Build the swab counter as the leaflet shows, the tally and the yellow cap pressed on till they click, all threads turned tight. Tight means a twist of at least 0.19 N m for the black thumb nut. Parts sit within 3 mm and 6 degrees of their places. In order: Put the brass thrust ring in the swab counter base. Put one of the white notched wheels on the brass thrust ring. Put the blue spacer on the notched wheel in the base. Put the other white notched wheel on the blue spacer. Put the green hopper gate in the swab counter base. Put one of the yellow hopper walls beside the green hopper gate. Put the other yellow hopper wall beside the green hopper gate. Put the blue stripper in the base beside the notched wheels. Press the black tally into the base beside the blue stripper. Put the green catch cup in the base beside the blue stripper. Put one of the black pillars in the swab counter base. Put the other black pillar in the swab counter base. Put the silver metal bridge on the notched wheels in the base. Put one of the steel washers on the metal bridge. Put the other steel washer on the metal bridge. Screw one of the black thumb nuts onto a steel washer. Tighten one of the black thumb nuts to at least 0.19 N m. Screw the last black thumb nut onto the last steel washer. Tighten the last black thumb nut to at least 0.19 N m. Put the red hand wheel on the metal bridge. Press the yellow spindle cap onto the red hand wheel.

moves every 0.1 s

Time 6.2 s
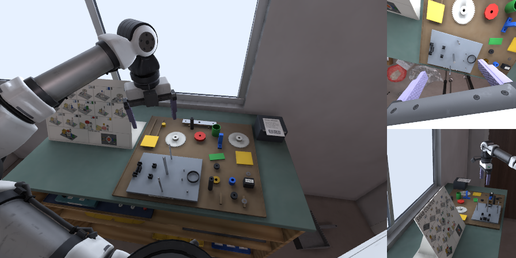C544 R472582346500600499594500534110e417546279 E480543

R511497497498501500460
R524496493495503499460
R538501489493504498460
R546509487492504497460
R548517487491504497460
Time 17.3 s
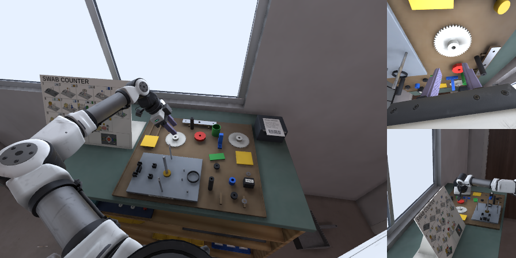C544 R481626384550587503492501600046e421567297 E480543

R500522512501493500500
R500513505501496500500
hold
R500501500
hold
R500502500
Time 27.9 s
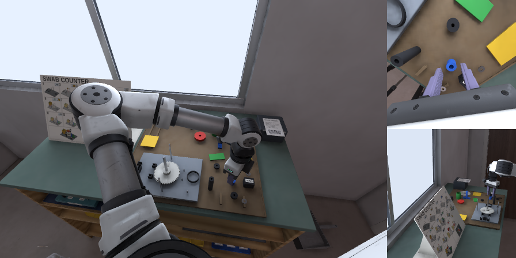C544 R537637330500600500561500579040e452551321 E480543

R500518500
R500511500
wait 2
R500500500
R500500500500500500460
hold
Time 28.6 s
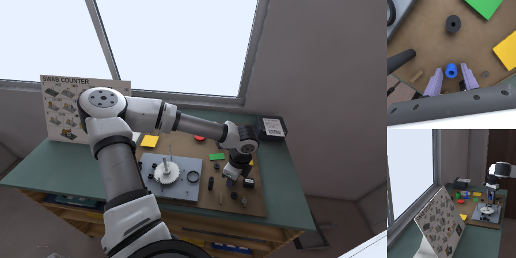C544 R537642330500600500561500579040e453553322 E480543

hold
hold
hold
hold
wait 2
R500495500
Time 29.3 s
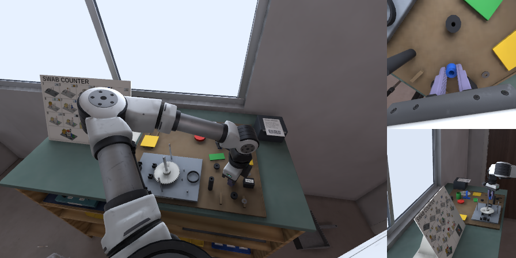C544 R537642330500600500561500579022e453553322 E480543

R498487500
R491472501500502500500
R481461502500504500500
R470459504500505500500e465497475
R462465504499505500500e460505471
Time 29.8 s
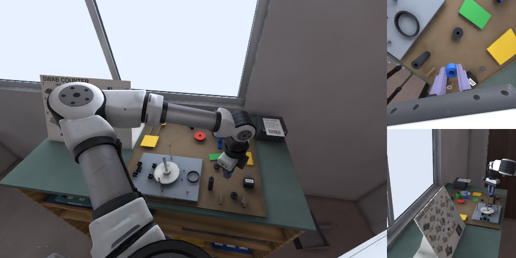C544 R530628331500600500565500576022e444548315 E480543

R456470505499506500500e460502466
R453473506500506501500
R452476506500505501500
R451479506500505501500
R451481506500506500500
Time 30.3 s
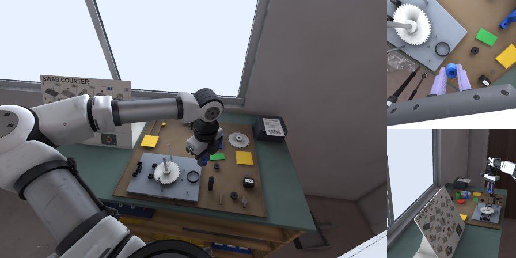C544 R507614333500600500572500569022e426548295 E480543

R450482506500506500500
R449484506500505501500
R450487506500505501500
R453494506500505500500
R460500505500505500500
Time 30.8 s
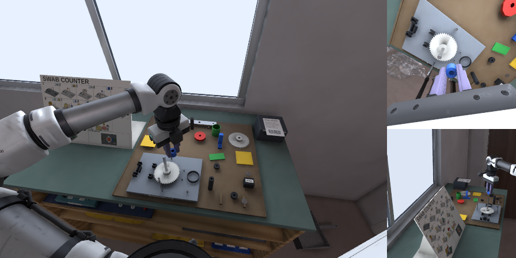C544 R482607336501600500579500562022e414551276 E480543

R475506503
R491509501
R500507501
hold
R500501500
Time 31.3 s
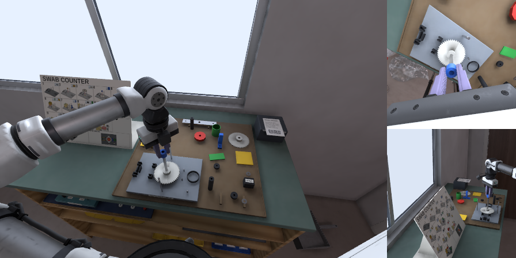C544 R476610337500600500580500560022e412553273 E480543

hold
hold
R500503500
R500506499
R500507499
R500507500
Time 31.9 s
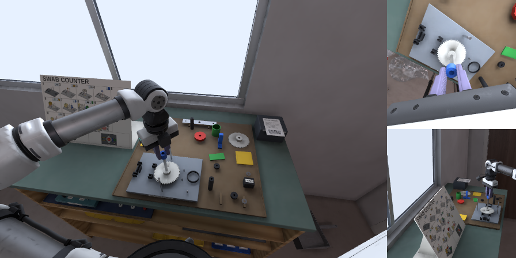C544 R476612337500600500580500560022e412554273 E480543

R501504500499499500500
hold
R500500500
hold
R500502500
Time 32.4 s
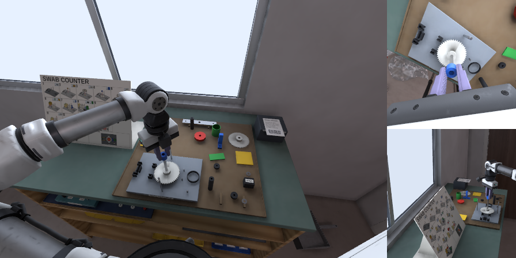C544 R476613337500600499580501561021e412555274 E480543

R500511500
R500520500
R500528500
R500531500
R500531500
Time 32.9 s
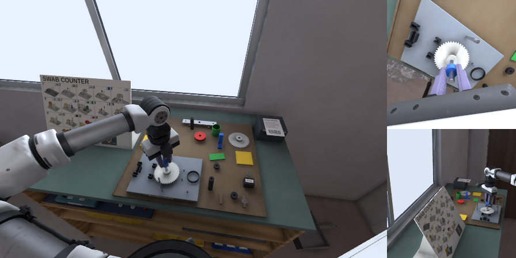C544 R476625337500600499580501561021e411560275 E480543

R500528499
R500520500
R500512500
R500505500499500500500
hold
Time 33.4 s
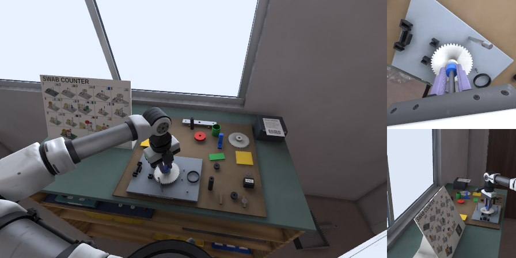C544 R476632337500600499580501561021e411564276 E480543

hold
R500501500500500500513
hold
hold
hold
hold
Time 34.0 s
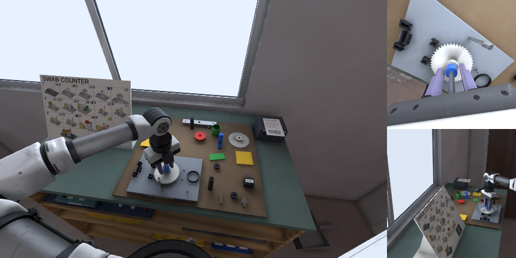C544 R476633337500600498580501561034e411564276 E480543

hold
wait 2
R500493500
R500485500
R500470500
R501457500500500500512
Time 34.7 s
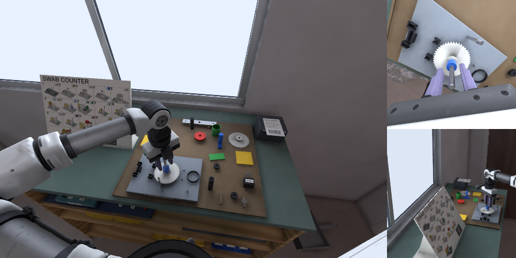C544 R476624337500600498580501561034e411561275 E480543

R506451503
R513455508
R528470517
R541486524
R548497528
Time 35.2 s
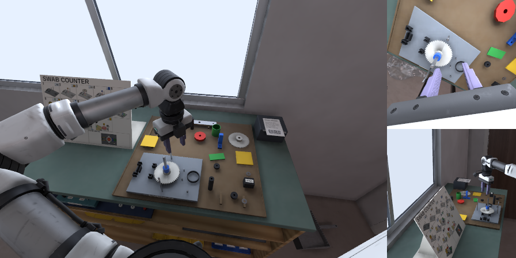C544 R489608344500600498580501561046e418551285 E480543

R549502529
R549506529
R549508529501500500500
R548510529
R548511529
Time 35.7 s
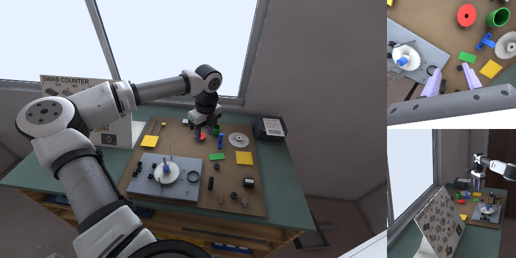C544 R513612359500600498579501561046e436551309 E480543

R548512529
R547514528
R547515528
R547517528
R546519528
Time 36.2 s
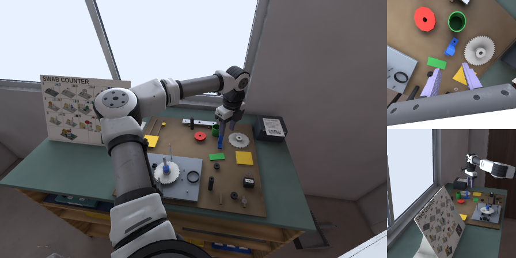C544 R538619374499600498580502561046e459556326 E480543

R544521527
R539522524
R533522520
R522520514501500500500
R512517509
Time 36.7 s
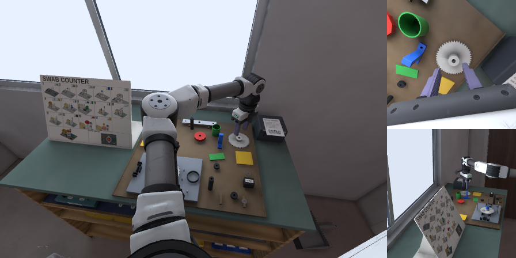C544 R554630384499600499579502561046e480564334 E480543

R504510504
R502504501
hold
hold
R499507500
R499515500501500499500
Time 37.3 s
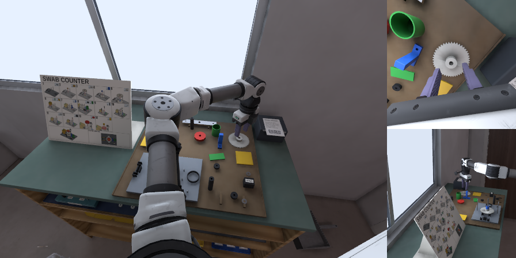C544 R555632384499600499580501561046e481565334 E480543

R499522500
R499522501
R500517500
R501511500
R501505500
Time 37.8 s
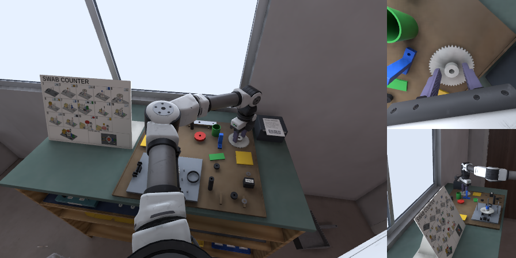C544 R555642384500600500580500561046e481570334 E480543

R500502500
hold
R499500500500500500460
R500499500500500500460
R500499500500500500460
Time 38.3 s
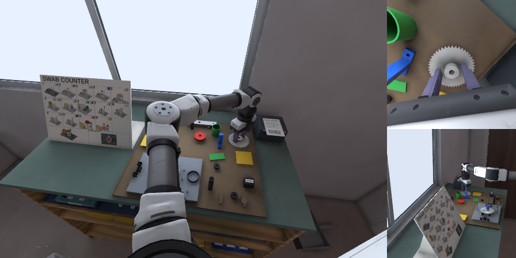C544 R555642384500600500580500561035e481570334 E480543

R500500500500500500460
R500500500500500500471
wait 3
R500494500
R499485500
R497468498
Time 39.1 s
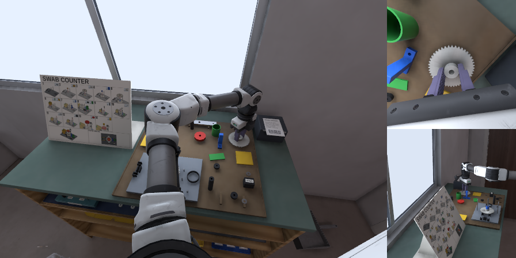C544 R555639384500600500580500561029e480569334 E480543

R493455496
R485450491
R475453486
R468459480
R463465477
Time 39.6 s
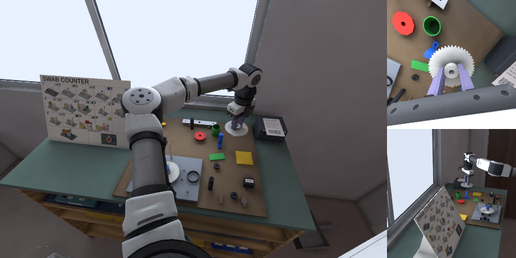C544 R545617379500600501580499561029e469556330 E480543

R459471476
R456476474
R454480473
R454483472
R453486472
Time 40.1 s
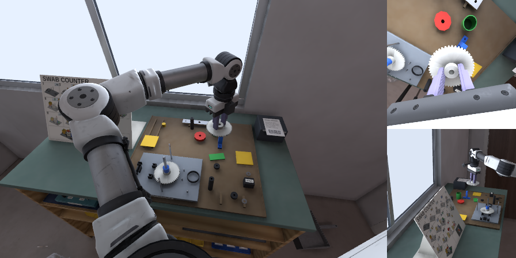C544 R523605366500600501580499561029e447549317 E480543

R452489472
R451491472
R451493472
R452496471
R452499471
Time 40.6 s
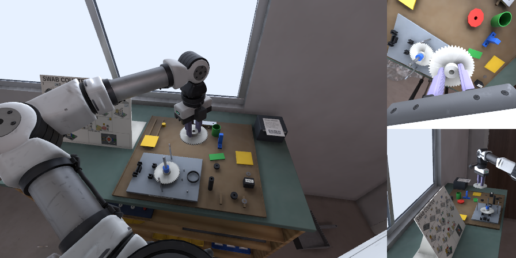C544 R499600351500600500580499561029e427548297 E480543

R451503471
R452507472e472507452
R459516476
R468522481
R482522489
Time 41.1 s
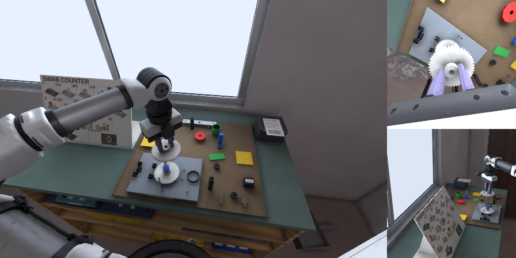C544 R477606338501600500580499561029e413553275 E480543

R493515496
R500508500
hold
hold
hold
R500502500
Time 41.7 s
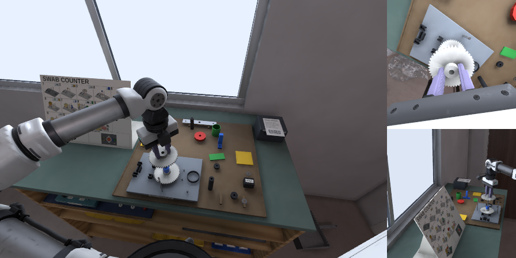C544 R476610337500600500580500561029e412555273 E480543

R500505501500501501500
R501507501
R501507500
hold
R500502500
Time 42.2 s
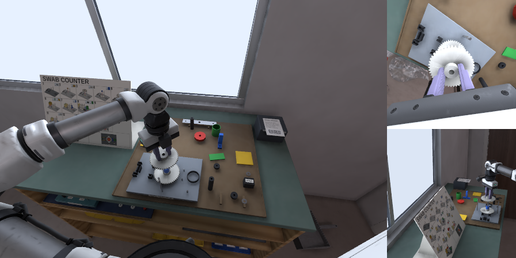C544 R476613337500600500580500560029e412556274 E480543

hold
R500500500
R500501500
R499511500
R499522500
R500530500
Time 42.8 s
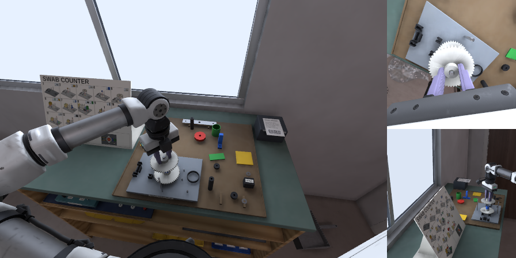C544 R476619337500600500580501560029e411558274 E480543

R500531500
R500523500
R500513500
R500505500
hold
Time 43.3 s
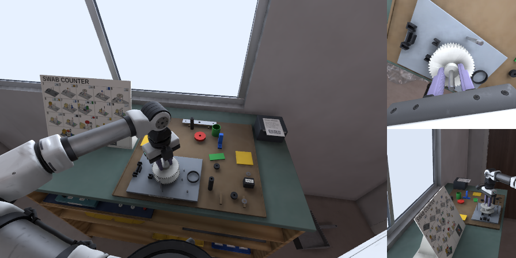C544 R476627337500600500580500560029e411563275 E480543

hold
R500501500500500500511
hold
hold
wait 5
R500493500
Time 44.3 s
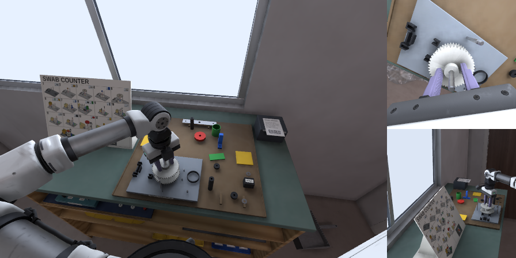C544 R476628337500600500580500560040e411563275 E480543

R500484500
R500468500
R502457500501499500508
R511459505503493502500
R521471510505486505500
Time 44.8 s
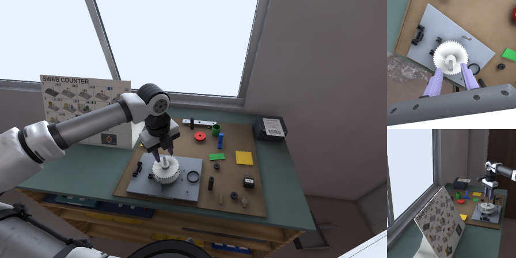C544 R477612338499600502578500563040e413555275 E480543

R531486515506482506500
R536496517506482506500
R538504518506482507500e530485545
R537507517505482507500e532499549
R537511516505482507500e535502548
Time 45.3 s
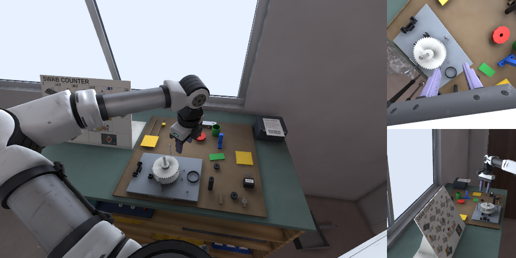C544 R495610346484598509554501584048e426546295 E480543

R536512516505482508500e540498546
R536513516504482508500e546494543
R535515515503482508500e548497540
R534517514503482508500
R533518514503482509500
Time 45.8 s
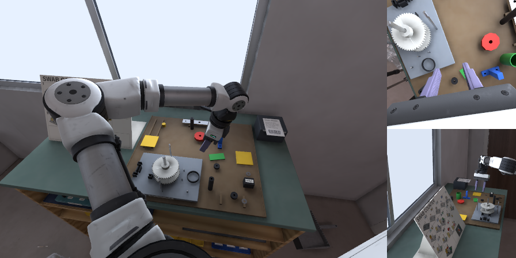C544 R511616353469595508528501596048e449545317 E480543

R533520513502482509500
R532522512501483509500e553509526
R527523509501484508500e547510520
R521521507501486507500
R513518504500489505500
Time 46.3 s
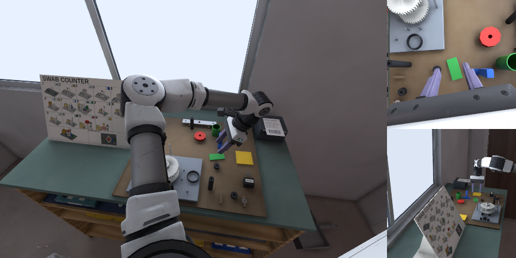C544 R527628360452588498495500600048e475550330 E480543

R507515502500493503500
R501509501
R500503500500499500500
hold
R500500500
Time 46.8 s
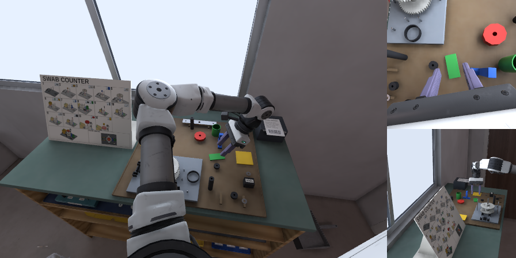C544 R529632360450586494488500599048e479553331 E480543

R500501500
R500507500
R500515500
R501521500
R501523500
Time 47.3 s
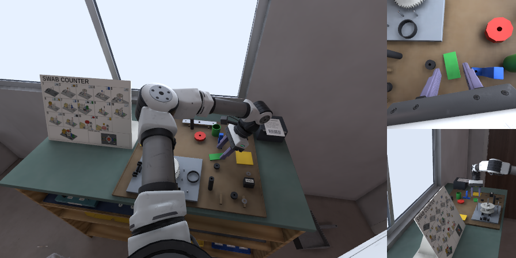C544 R529638360450586494488500599048e479556332 E480543

R500518500
R500511500
R500504500
hold
R500500500
R500500500500500500460
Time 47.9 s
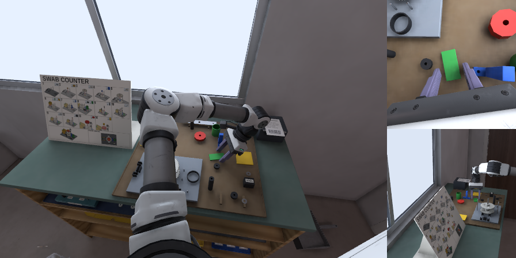C544 R529642360450586494488500599048e480559333 E480543

R500500500500500500460
R500500500500500500460
R500500500500500500460
hold
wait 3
R500493501
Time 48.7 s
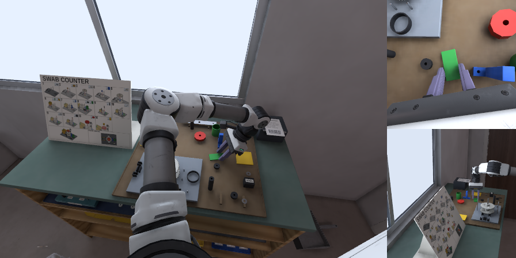C544 R529642360450586494488500599031e480559333 E480543

R500484501500500498500
R499467500501501494500
R495454499501502488500
R487449497501503484500
R477453494501504481500
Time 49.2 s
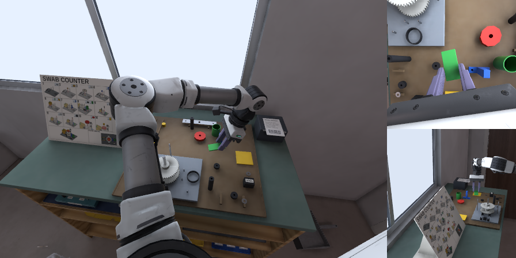C544 R526623359466594497492500600031e468549327 E480543

R467461492501504480500
R460467491501503480500
R455474490500503480500
R452479490500504481500
R450484489500504481500
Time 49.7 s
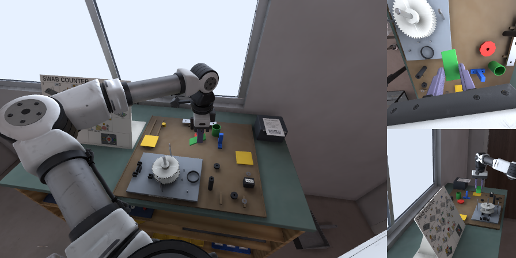C544 R504608354501600500499500600031e433547305 E480543

R449488488500503480500
R449493488500503480500
R448496488499504480500
R448499488499504481500
R448502488499504481500
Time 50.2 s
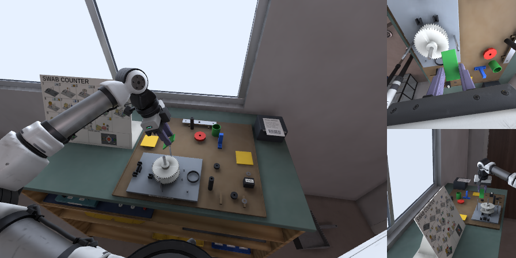C544 R478605348536593498505500600031e411565276 E480543

R448507488498504481500
R449511488498504480500
R451517488498504480500
R455523489498504481500
R465531491497503482500
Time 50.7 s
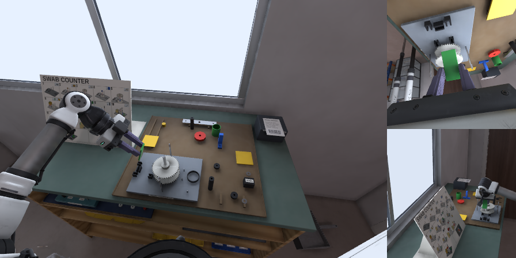C544 R454613342566575492512500599031e407587260 E480543

R477536494497503484500
R489530497499502490500
R497519499500501497500
R500509499
hold
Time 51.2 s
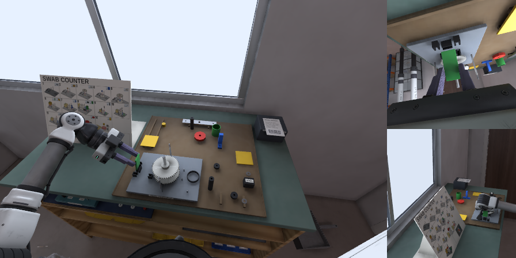C544 R449624341574566489514500599031e409598258 E480543

hold
hold
R500501501
R499504501
R499505501499500500500
R500505500
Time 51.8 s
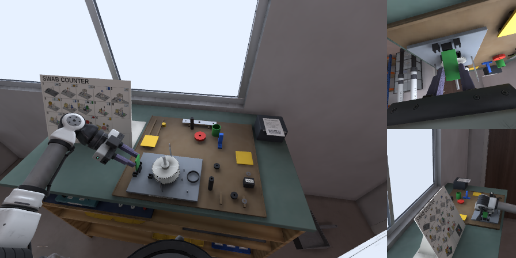C544 R449625341574566489514500599031e409598258 E480543

R502503500
R503501499
R503500499
R502500500
R501501500500500499500
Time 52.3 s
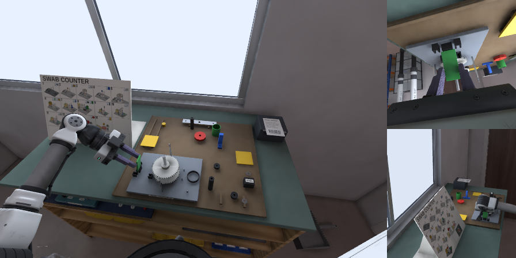C544 R450626341574567489514501599031e409599258 E480543

R500501500500500497500
R498503500499500493500
R496503501499500491500
R496503501499500494500
hold
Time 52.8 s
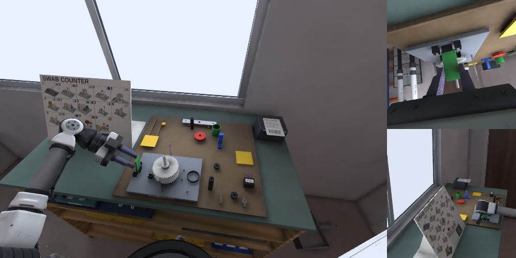C544 R449627341580559488514501599031e410602259 E480543

hold
hold
R498501500500500496500
R497502500499500492500
R496503501499500491500
R497504501499500493500
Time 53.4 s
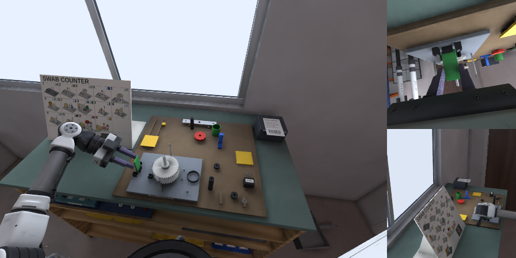C544 R448627341585551488514500599031e411605260 E480543

R498505500499500496500
R499506500
hold
hold
hold
R500501500500500500511
